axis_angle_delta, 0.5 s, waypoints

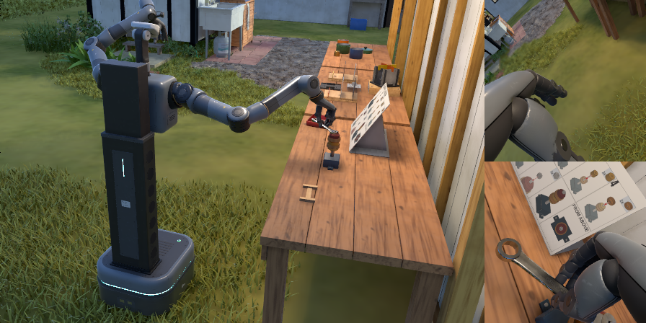R 237 -826 1011, -9 -4 -100, 63 -77 -3, 11, tips 17 30 124, 24 58 124, 6 58 123, -14 43 56. L 576 186 1253, 0 -1 -100, -100 -1 0, 96, tips 17 13 122, 29 -106 123, 6 -107 125, -18 -107 121. Base. Camera -1837 -1077 1719, 87 27 -41, 31 -95 4

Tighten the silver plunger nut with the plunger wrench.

right position: 1.6 -2.7 0.0; rotation: 0.03 0.01 -1.00 13.7; gripper: 0.1; thumb: 0.6 3.9 -1.9; index: -0.2 -1.9 -0.9; middle: 0.0 -1.3 -0.6; ring: 0.0 0.0 0.0
left position: 0.1 -0.2 0.0; rotation: 0.67 0.75 -0.03 0.1
base: 0.0 0.0 0.0
